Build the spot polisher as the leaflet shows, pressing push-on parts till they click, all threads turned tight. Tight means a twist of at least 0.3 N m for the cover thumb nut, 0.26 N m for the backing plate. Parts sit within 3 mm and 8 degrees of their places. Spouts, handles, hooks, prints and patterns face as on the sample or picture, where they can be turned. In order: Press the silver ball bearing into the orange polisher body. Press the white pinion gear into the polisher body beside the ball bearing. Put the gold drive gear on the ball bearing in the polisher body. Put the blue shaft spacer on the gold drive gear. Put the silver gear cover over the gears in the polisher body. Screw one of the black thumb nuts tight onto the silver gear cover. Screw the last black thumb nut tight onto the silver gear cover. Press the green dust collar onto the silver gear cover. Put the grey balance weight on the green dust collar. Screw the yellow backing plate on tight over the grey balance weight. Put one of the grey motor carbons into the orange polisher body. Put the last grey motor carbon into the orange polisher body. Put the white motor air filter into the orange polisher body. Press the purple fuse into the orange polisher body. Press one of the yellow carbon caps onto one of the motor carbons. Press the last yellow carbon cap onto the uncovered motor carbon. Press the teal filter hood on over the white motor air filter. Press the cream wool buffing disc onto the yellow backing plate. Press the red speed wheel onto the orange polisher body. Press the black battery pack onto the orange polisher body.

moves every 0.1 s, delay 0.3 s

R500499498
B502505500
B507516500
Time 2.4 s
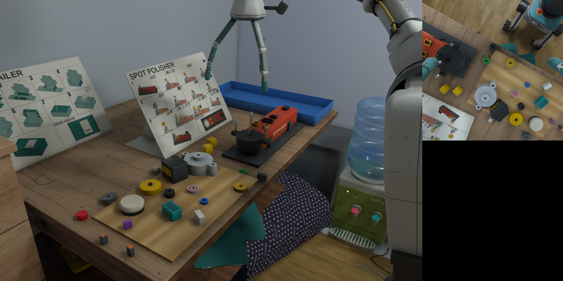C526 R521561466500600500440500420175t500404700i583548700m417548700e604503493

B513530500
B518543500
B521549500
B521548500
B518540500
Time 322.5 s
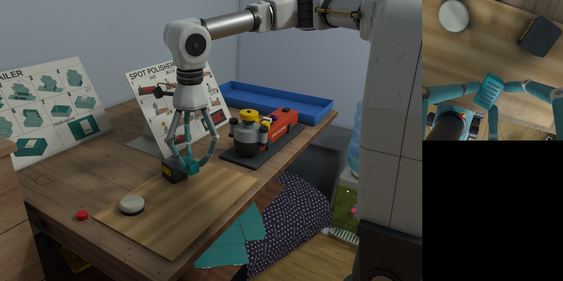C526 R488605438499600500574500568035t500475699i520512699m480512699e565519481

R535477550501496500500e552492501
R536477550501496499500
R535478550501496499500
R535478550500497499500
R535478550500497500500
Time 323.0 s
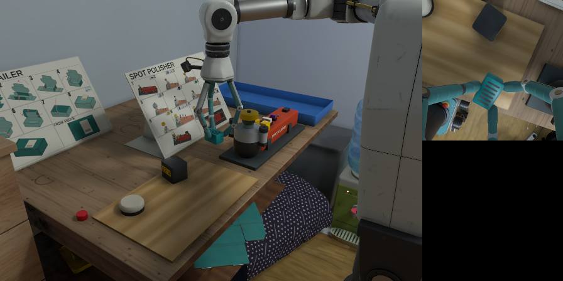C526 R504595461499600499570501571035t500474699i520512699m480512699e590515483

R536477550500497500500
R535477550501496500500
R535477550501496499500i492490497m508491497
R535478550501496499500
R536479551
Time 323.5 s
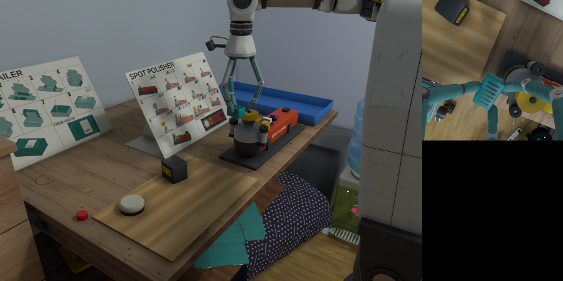C526 R520586484499600499566501575035t500474699i520512699m480512699e609514481

R536482551501497500500
R536486552
R536497551501497500500
R534510547
R525531535i492490497m507490497
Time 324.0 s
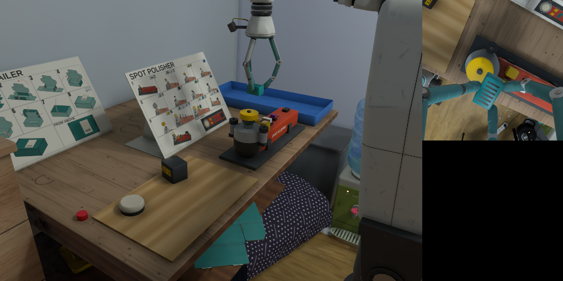C526 R538576509500600500562501579036t500474699i520511699m480512699e621514478

R515547520501499499500e503507500
R506557508e501507500
R502557501i488493496m512494496
R501548499
R500536498500500501500
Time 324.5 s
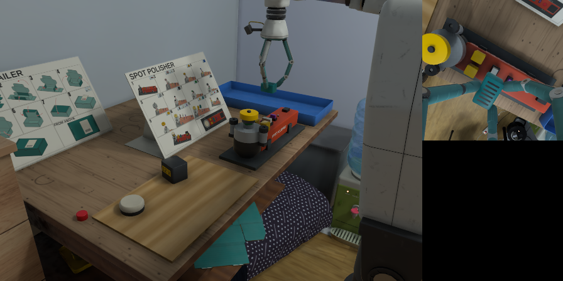C526 R549585526500600500560500580036t500474699i520511699m480511699e624516477

R500520498i490490497m507492498
Rm504493499
hold
R500499498i492489496m504492498
hold
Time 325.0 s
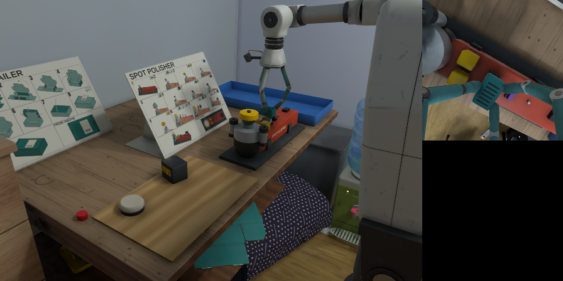C526 R550605526500600500559500580032t500474699i518513698m484512698e624519477

R500499498500499500500
R499500499500497500500i494488497
R499502500500494500500
R499503500
R499504499
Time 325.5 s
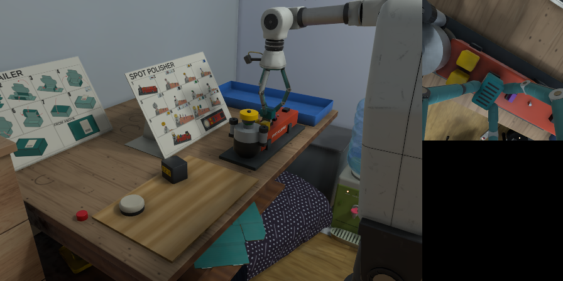C526 R550606526500600500559500581032t500474699i517513698m483511698e624519477

R500504498i494488497m503493499
R500505498
R500505499
R500505499
R500504499
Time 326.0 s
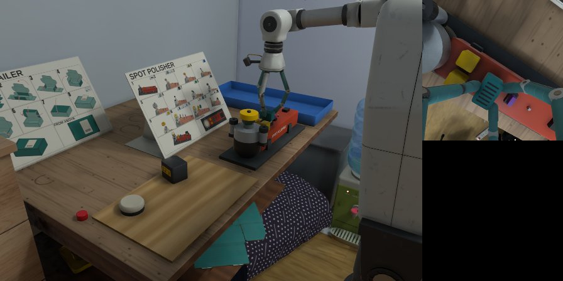C526 R549608527500600500555500584032t500474700i518512699m484511698e623520477

R501504498m501493498
hold
hold
hold
hold
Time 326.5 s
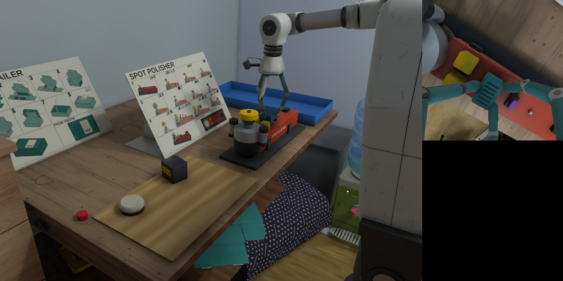C526 R549610527500600500555501584032t500474700i518511699m484510698e622520478

R501499499i494489497m500493500
R501498499
hold
R502499499500501500500
R502500499
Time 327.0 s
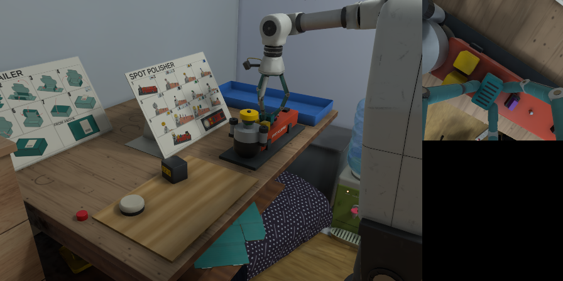C526 R549610527500600500555500584032t500473700i518511699m483510698e622520478

R502501499
R501501499
hold
hold
R501499499
R501498499
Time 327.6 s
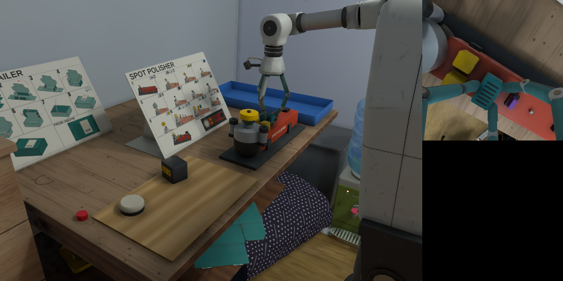C526 R549611527500600500556501583032t500473700i518511698m483510698e623520478

R500498499501501500500
R500499499
R500499499
R500500499
hold
hold
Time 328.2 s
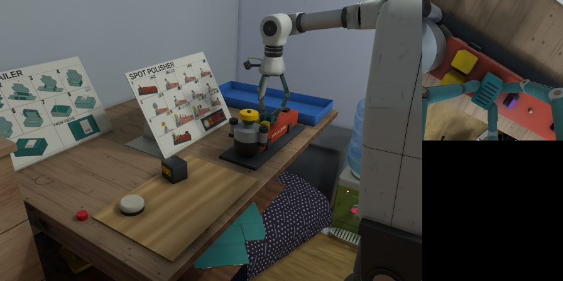C526 R549611527500600500556500583033t500473700i518511698m483510698e623520477

hold
R500502498t500515496i493488497m501492499
R500504498t500511497i495491498m501494499
Rt500504499i498497499m500498499
R500500499t500499500i501500500m500501500
R500497499t500499500i502501500m499501500
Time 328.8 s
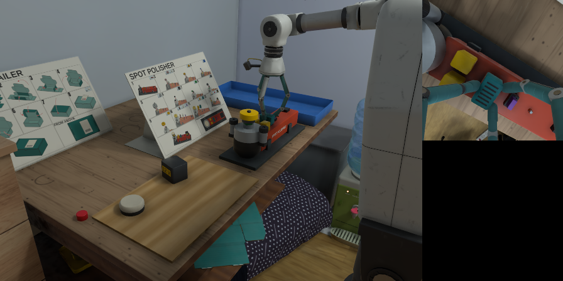C526 R549611527500600500556500583032t500473700i518511698m483510698e623521477

R500496498t500499500m498501500
R499493497t500498500i502501500m497501500
R498490495t500496500i506502500m493503501
R498487493i506502500m493503501
R498487493t500500499m494503501
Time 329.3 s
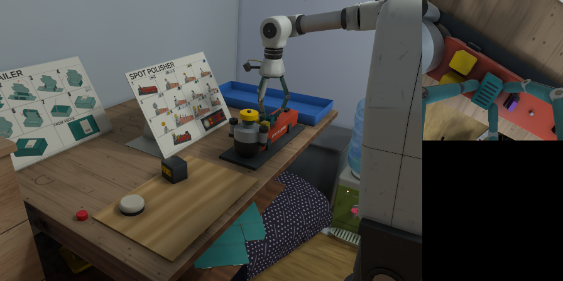C526 R549612527500600500556500583036t500471700i519513699m482511698e622521478

R498490494t500502500i502501501
R499493497
hold
hold
hold
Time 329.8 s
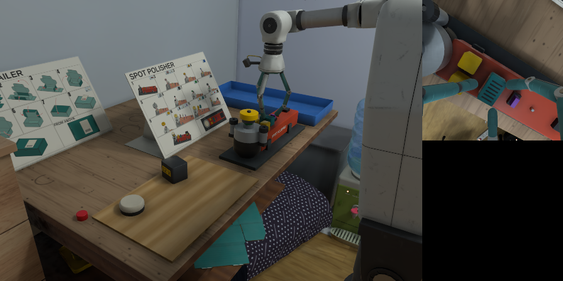C526 R548608525500600500556500583049t500468699i526515699m474515699e623520477

Rt500505500i495497500m504498500
R500499498
Rt500505500i495497500m504498500
Rt500505500i495497500m504498500
Rt500505500i495497500m504498500
Rt500505500i495497500m504497500
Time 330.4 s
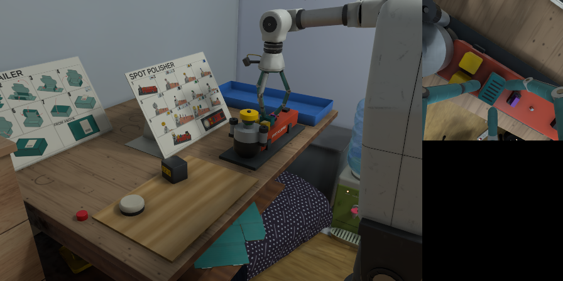C526 R548607525500600500556500583041t500473700i523513700m476514699e623520477

Rt500505500i495497500m504497500
Rt500505500i495497500m504498500
Rt500505500i495497500m504498500
Rt500505500i495497500m504498500
Rt500505500i495497500m504498500
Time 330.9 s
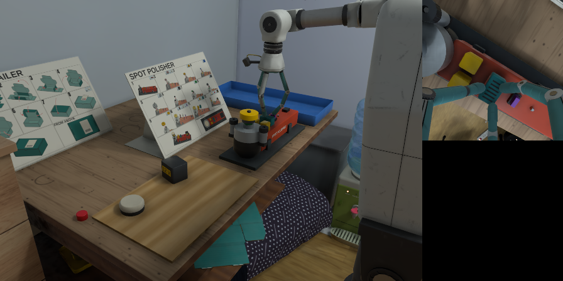C526 R548608525500600500556500583025t500481700i515509700m482510699e623520477

Rt500505500i495497500m504498500
Rt500505500i495497500m504498500
Rt500505500i495497500m504497500
Rt500505500m504497500
Rt500505499m504498500
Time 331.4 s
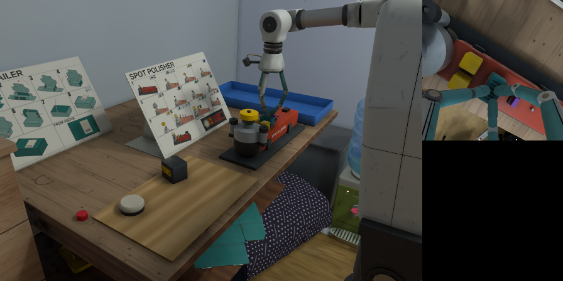C526 R548608525500600500556500583008t500490700i507504700m489507699e623520477

R500501498t500504499m504498500
R500505498m505497500
R500509498t500505498i493495497m505497498
R500511499t500506498i492495496m506497497
R501514499m506497497
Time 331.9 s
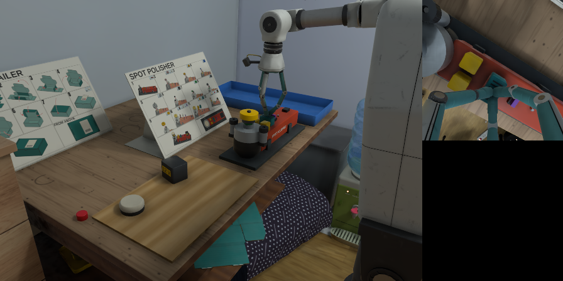C526 R548608525500600500556500583000t500494700i504503701m493504700e623520477

R501517499t500508497i491493496m508496496
R501519499499500499500t500512496i485490494m514492495
Rt500513495i483488492m516490493
Ri483487493
hold
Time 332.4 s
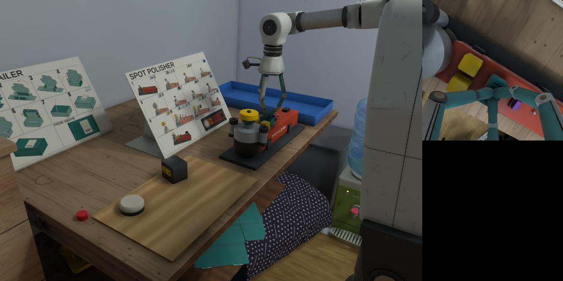C526 R548610525499600501556500583000t500496699i504504699m494504699e623521477

hold
R503511499t500510497i486488495m514491495
R503505499t500503499i494493498m507496498
R503501499t500495500i503499500m499500500
R503496499t500493501i506501501m496502501
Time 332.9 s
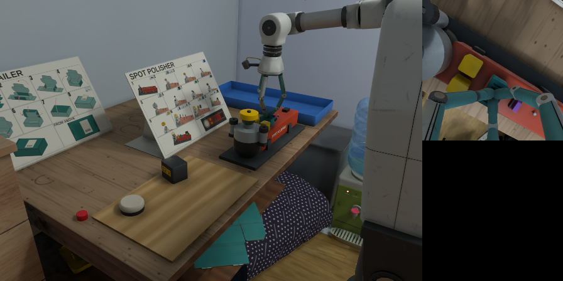C526 R548610525499600500557500583000t500497698i503505698m494504698e622521478

R502484498t500494501
R500468497i505502501
R497450494i502501500
R493441491t500497500i503502500m497502500e501487500
R483443481t500491500i507504500m493505500e495486502
